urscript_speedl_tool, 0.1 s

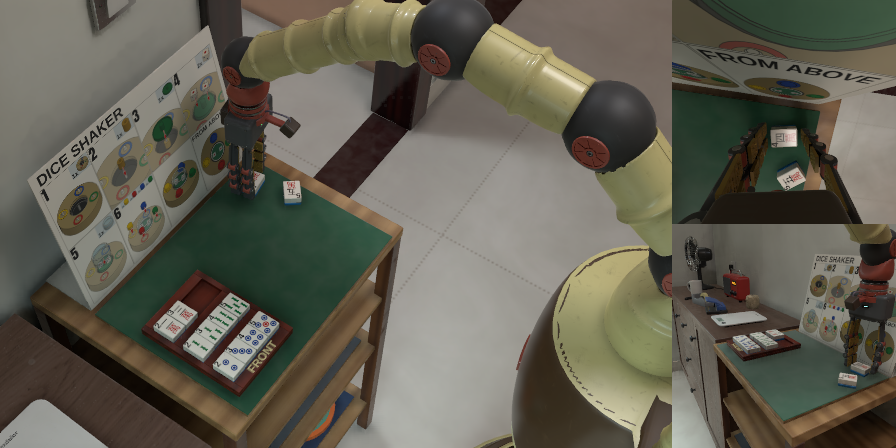R -98 1355 1145, 0 100 0, 39 0 92, 54. Camera 1396, 3 79 61, 100 -4 0

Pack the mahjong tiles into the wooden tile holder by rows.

speedl(in_tool([-0.002, 0.001, 0.005, 0.00, 0.00, 0.00]), a=5)
rq_move(185)
